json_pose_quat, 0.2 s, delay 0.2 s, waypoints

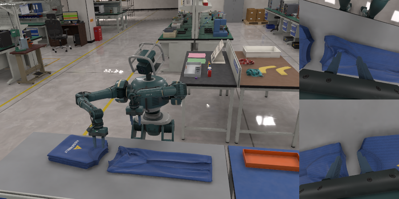R 548 -229 967, 21 1 -98, -1 -100 -1, 43. L 338 -38 1025, 0 2 -100, 0 100 2, 42. Base. Camera 1802 371 1875, -89 -19 -41, -19 98 -4
{"right": {"position": [0.548, -0.229, 0.967], "rotation": [0.006, -0.995, 0.005, -0.104], "gripper": 0.043}, "left": {"position": [0.338, -0.038, 1.025], "rotation": [0.000, 0.002, 1.000, 0.008], "gripper": 0.042}, "base": [0.000, 0.000, 0.000]}

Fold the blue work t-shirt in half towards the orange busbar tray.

{"right": {"position": [0.554, -0.215, 0.948], "rotation": [0.002, -0.998, 0.003, -0.070]}, "left": {"position": [0.339, -0.087, 0.981], "rotation": [0.001, 0.002, 1.000, 0.006]}}
